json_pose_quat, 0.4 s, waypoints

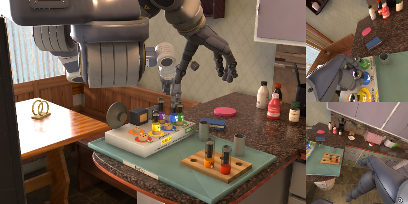R 324 -123 413, 2 26 -96, 100 -4 2, 96, tips 15 -12 123, 21 106 124, 4 106 125, -13 107 122, -28 104 102. L 558 394 172, 0 0 -100, -65 -76 0, 23, tips 15 -27 124, 24 -65 126, 6 -66 125, -10 -43 56, -22 -42 51. Base. Camera -134 -797 603, 43 85 -30, 89 -45 0
{"right": {"position": [0.324, -0.123, 0.413], "rotation": [0.087, -0.713, -0.688, -0.102], "gripper": 0.096, "thumb": [0.015, -0.012, 0.123], "index": [0.021, 0.106, 0.124], "middle": [0.004, 0.106, 0.125], "ring": [-0.013, 0.107, 0.122], "little": [-0.028, 0.104, 0.102]}, "left": {"position": [0.558, 0.394, 0.172], "rotation": [0.001, -0.938, 0.345, 0.002], "gripper": 0.023, "thumb": [0.015, -0.027, 0.124], "index": [0.024, -0.065, 0.126], "middle": [0.006, -0.066, 0.125], "ring": [-0.010, -0.043, 0.056], "little": [-0.022, -0.042, 0.051]}, "base": [0.000, 0.000, 0.000]}

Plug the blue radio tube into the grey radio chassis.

{"right": {"position": [0.324, -0.124, 0.413]}, "left": {"position": [0.550, 0.425, 0.163], "rotation": [0.003, -0.959, 0.283, 0.003], "gripper": 0.008, "thumb": [0.016, -0.040, 0.121], "index": [0.023, -0.057, 0.123], "middle": [0.006, -0.060, 0.123], "ring": [-0.011, -0.043, 0.056], "little": [-0.021, -0.042, 0.051]}}
